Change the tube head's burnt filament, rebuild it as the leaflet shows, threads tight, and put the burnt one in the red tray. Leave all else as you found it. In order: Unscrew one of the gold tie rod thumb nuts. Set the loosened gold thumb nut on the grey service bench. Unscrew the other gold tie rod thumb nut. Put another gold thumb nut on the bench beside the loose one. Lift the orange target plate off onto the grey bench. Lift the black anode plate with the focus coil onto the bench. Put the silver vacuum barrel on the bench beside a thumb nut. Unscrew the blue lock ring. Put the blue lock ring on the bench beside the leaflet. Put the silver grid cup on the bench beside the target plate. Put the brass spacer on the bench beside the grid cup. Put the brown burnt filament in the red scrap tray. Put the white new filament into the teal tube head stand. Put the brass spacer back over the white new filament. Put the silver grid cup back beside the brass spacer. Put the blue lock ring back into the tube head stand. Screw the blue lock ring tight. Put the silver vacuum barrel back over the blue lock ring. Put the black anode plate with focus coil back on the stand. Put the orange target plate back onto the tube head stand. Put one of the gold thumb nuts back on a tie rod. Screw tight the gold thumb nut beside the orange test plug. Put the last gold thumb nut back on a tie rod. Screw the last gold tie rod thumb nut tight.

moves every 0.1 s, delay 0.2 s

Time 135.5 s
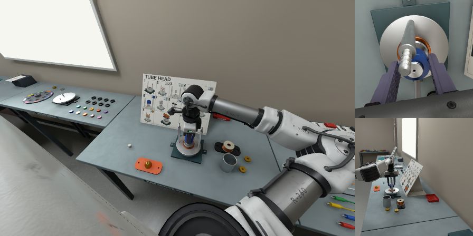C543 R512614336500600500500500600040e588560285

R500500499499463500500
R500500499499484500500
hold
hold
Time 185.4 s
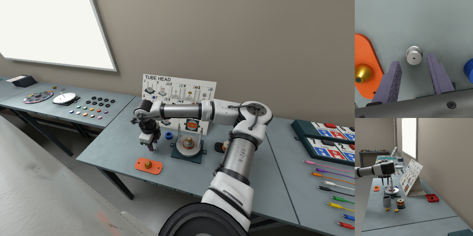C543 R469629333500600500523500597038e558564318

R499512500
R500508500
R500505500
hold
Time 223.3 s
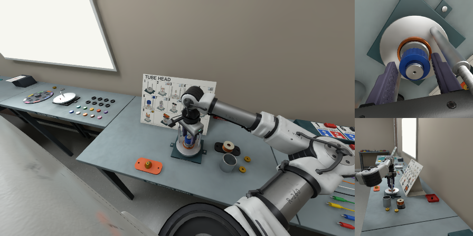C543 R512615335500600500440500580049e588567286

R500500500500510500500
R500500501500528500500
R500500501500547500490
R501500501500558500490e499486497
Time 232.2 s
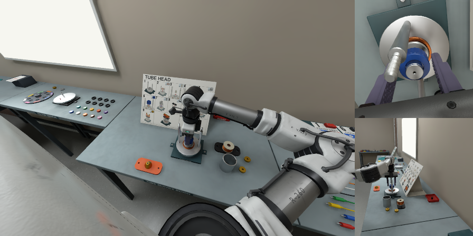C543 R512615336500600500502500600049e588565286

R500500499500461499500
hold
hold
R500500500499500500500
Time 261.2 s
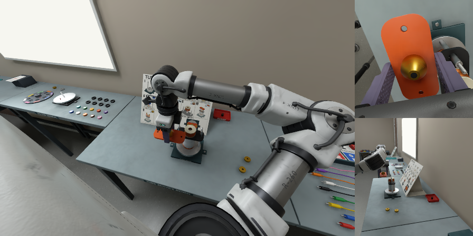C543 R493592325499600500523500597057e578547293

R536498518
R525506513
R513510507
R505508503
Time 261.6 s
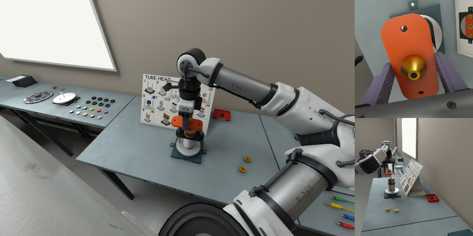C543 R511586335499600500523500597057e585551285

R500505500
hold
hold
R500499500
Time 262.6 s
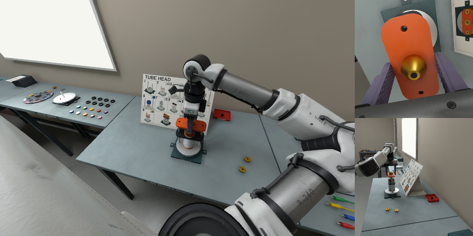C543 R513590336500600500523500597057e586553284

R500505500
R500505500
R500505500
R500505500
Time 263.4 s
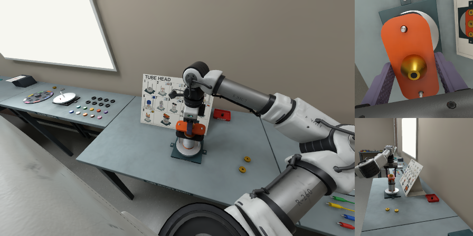C543 R513595336500600500523500597057e586555285

hold
hold
R500501500500500500514
hold
hold
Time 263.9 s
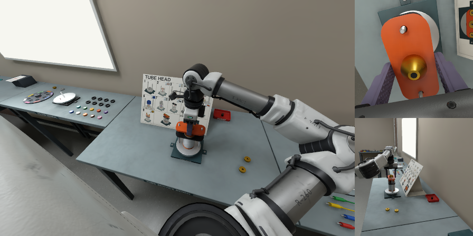C543 R513596336500600500523500597057e586556285

hold
hold
hold
R500496499
R501488499500499500500
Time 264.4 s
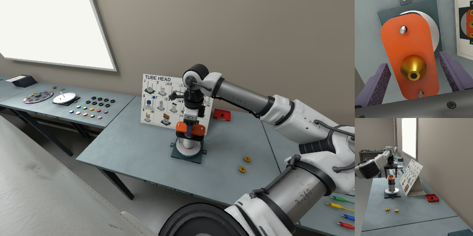C543 R513597336500600500523500597071e586556285

R508483496500497500500e502489490
R520485491500495500500e507484475
R533491484499493500500e514494464
R543498479499491500500e517499453
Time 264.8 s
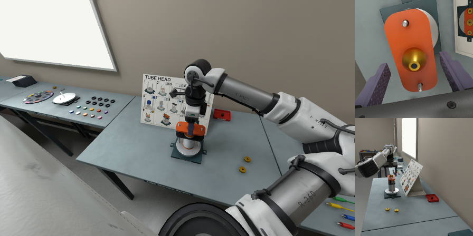C543 R515592335500600501520500598071e587554283

R547506477499490500500e518503446
R549513476500489500500e516509445
R547519477500489500500e512509445
R546524478500489500500e509514449
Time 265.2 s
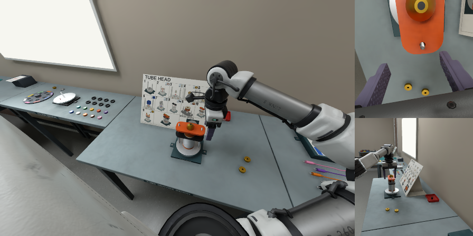C543 R535593326500600500506500600071e595554260

R544528479500489499500e508522454
R541531479500489500500e504519456
R539535480499489500500e500511457
R538537481499490499500
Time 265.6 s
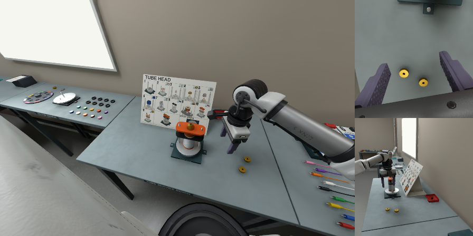C543 R551602319500600501492499600071e598559245

R535539483500489499500
R532539485500490500500
R527535487500491500500
R520528491500493500500
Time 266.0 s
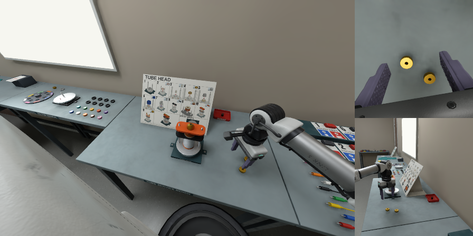C543 R567619312500600500476500597071e598569226

R512520494500495500500
R506512497
R503506498
hold
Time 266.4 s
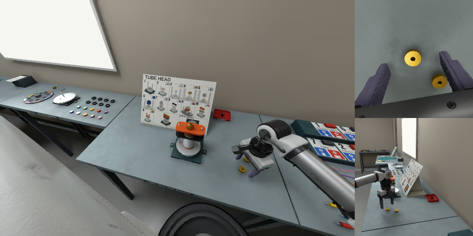C543 R573628309499600500469500595071e598574222

hold
hold
R500506501500500499466
R500512501
R500514501500500500500
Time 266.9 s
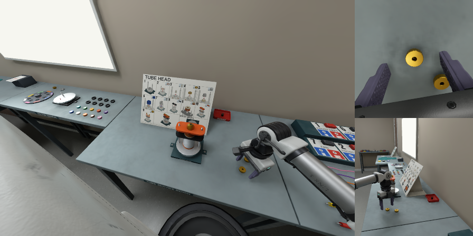C543 R573629309500600500469500595071e598575221

R500511500
R500508500
R500506500
hold
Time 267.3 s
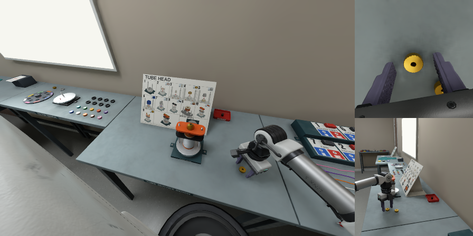C543 R573634309500600500469500595040e598577221

hold
hold
R500500500500500500462
hold
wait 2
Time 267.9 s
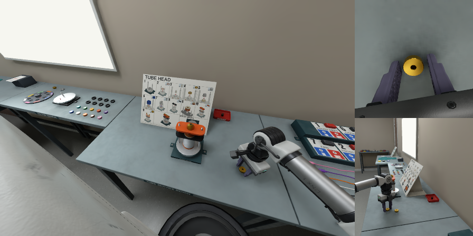C543 R573635309500600500469500595037e598578221

hold
hold
R500498500500499500500
R498490500500496500500
R494479502500492500500
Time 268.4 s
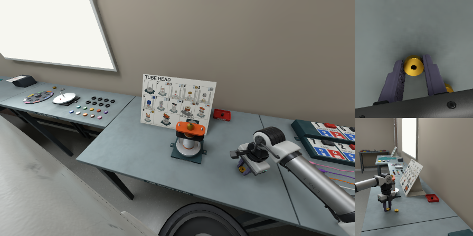C543 R573635309500600500469500595027e598578221

R486468506500483500500
R478461510500475500500
R470458514500469500500
R466458515499467500500
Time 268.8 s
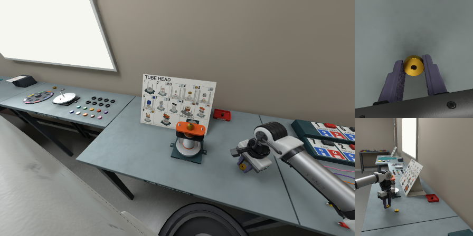C543 R570626310500600500454500589027e598572225

R464459516499466500500
R463461517500466500500e498468535
R461463518500467501500e496467535
R459464519500467501500
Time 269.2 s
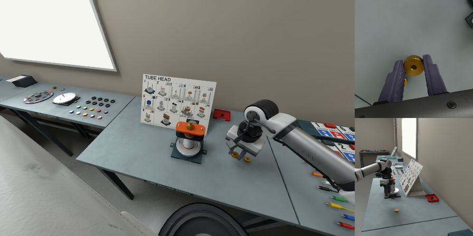C543 R556609316501600500419501559027e599563239

R457468519500467501500
R457470520500467500500
R455473520500467500500
R453476521500467500500
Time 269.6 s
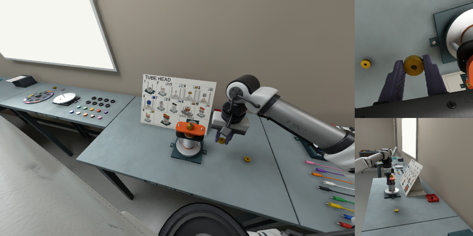C543 R539595323500600500401500517027e596554257

R451481522500466500500
R450486522500467500500e476491554
R450492522500468500500e474494552
R453498521500470500500e474499548
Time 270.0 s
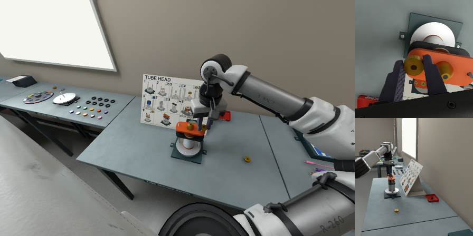C543 R520586331500600500405500470027e587551279

R463505517500476501500e478504538
R475510512500483501500
R488510506501491501500
R495508502
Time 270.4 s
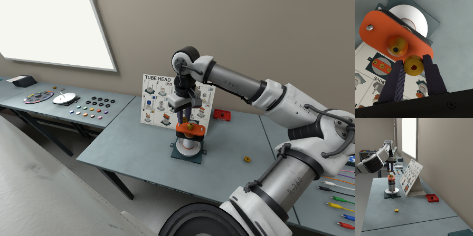C543 R503586338500600499422500437027e578551294

R499505500
hold
hold
hold
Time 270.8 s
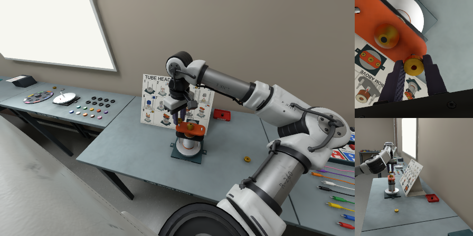C543 R501589339500600500426500433027e578552296

R501501500
R501503500
R500505500
R500505500
R500505500
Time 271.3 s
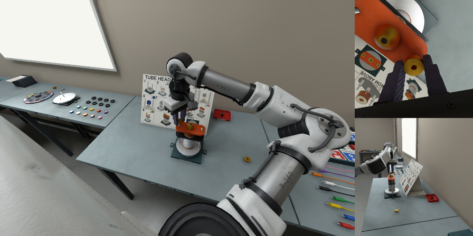C543 R501590339500600500426500433027e578553296

R500505500
R500506500
R500506500
R500504499
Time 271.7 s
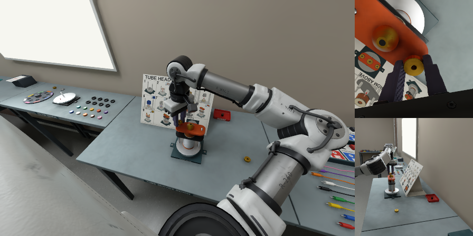C543 R501592339500600500426500433027e579554296

hold
hold
R500501500500506499500
R500501500500515499500
R500501500500532500500
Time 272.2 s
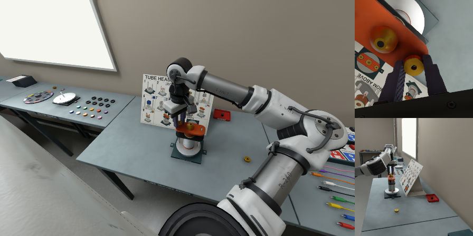C543 R501593339500600500425500433027e579554296

R500501500500548500500
R500501499500557500500e497473487
R500501499500559500500e498481491
R500501499500559500500e499490495
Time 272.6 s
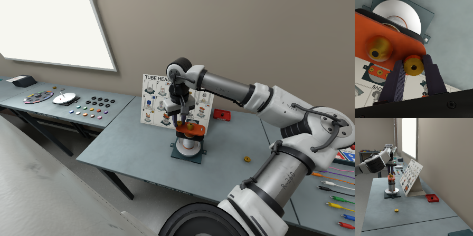C543 R501593339500600500406500467027e578550294

R500501499500559500500e500502501
R500501499500559500500e499498499
R500501499500560500500e500501501
R500501499501560500500e500498499
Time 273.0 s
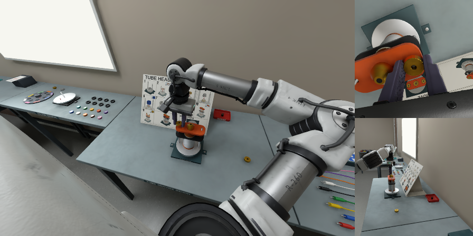C543 R501593339500600500416500555027e578545292

R500501500500559500500e500502501
R500501500500559500500e499498499
R500501500500559500500e500500500
R500501500500560500500e500502501
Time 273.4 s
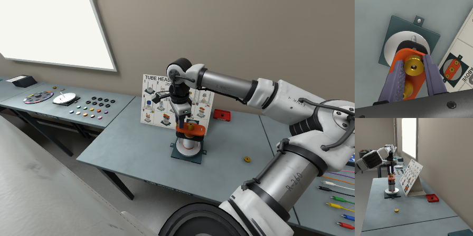C543 R501593339500600500483500598027e578545291

R500501500501560500500e500501500
R500501500501559500500e500504502
R500501500500559500500e500501501
R500501500500559500500e499502502
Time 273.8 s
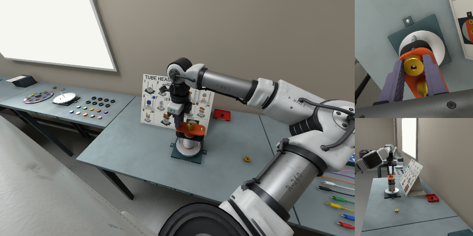C543 R501593339500600500560500580027e578545291

R500501500501560499500e499497499
R500501500501560499500e500500500
R500501500500559500500e500501501
R500501500500559500500e500500500
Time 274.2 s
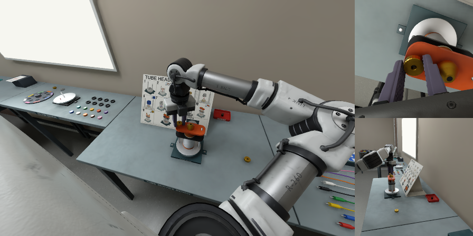C543 R501593339500600500599500511027e578545291

R500501500500559500500e500502501
R500502500500560500500e499497499
R500502500500560500500e500500500
R500502500500560499500e499494498
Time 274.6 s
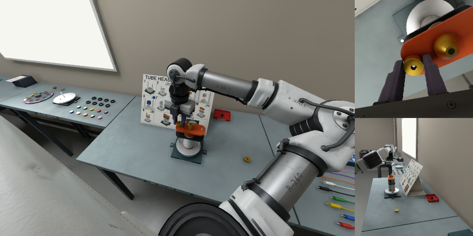C543 R501593339499600500576500435027e578545291

R500502500500555500500e499495497
R500502500500536500500
R501501500500516500500e500501500
hold
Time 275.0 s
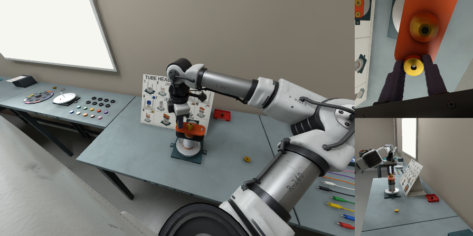C543 R501593339500600500516500401027e578543291

hold
hold
R500502500500497500510
R500502500500492500509
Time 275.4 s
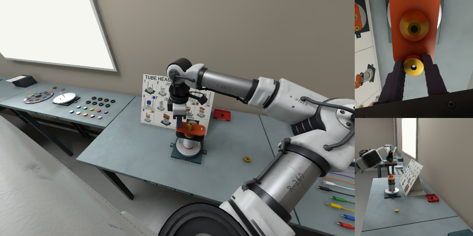C543 R501593339500600500502500400027e578543291

R500501500500473500500
R500501500500454500500
R500501500500442500500
R500500500500440500500e502527513
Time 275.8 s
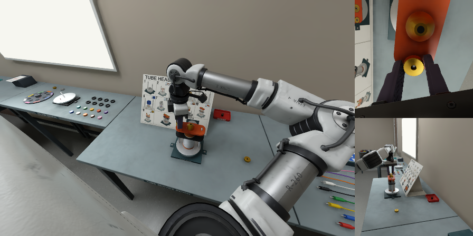C543 R501594339500600500534500406036e578547292

R500500500500439500500e501515507
R500500500500440500500e500508504
R500500500500440499500e499496499
R500500500500440500500e499499500
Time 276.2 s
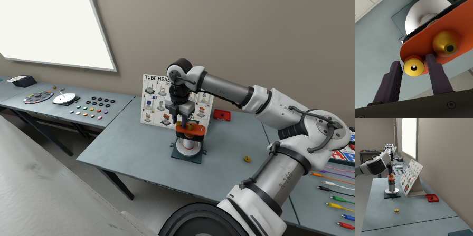C543 R501594339500600500592500462036e579554295

R500500500500440500500e500496498
R500499500499440500500e500501501
R500499500500440500500e499498500
R500500500500440500500e500503501
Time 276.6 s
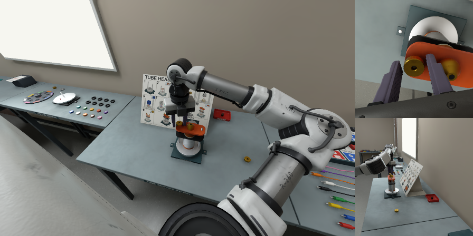C543 R501594339500600500591500542036e579553295

R500500500500440500500e500500500
R500500500499440500500e500503502
R500500500499440500500e500499500
R500500500500440500500e500497498
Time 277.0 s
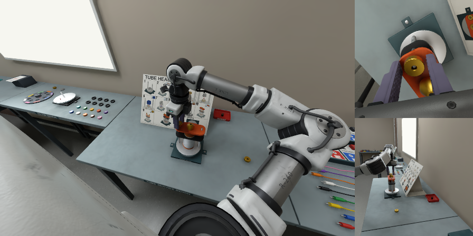C543 R501593339500600500531500595036e579553296

R500500500500440500500e500498499
R500499500500440500500e500500500
R500500500499440500500e500502501
R500500500500440500500e500500500
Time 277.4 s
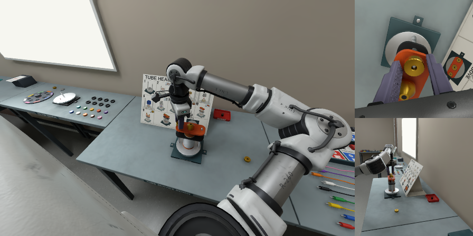C543 R501593339500600500451500587036e579553295

R500500500500440500500e500502501
R500499500500439500500e500500500
R500500500499439500500e499501501
R500500500499440500500e499495498
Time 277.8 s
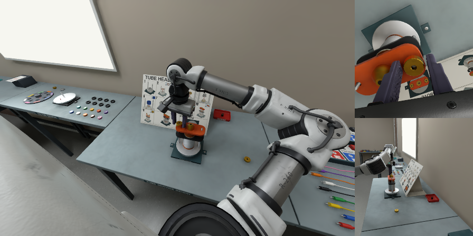C543 R501593339500600500403500523036e579554296

R500500500500440500500e499501501
R500500500500444500500
R500500500500463500500
hold
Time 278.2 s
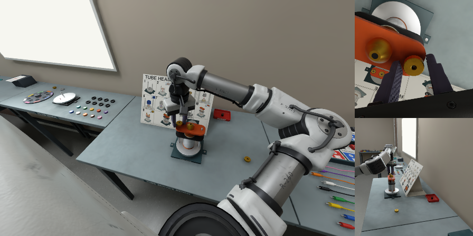C543 R501593339500600500417500445036e579555296

R500500500500497500500
hold
R500500500
hold
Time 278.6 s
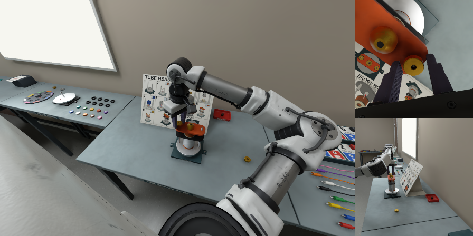C543 R501593339500600500425500434036e579557297

R501500500500501500464
R501500500500502500500
R500500500500503500500
R500500500500505500500
R500500500500518500500
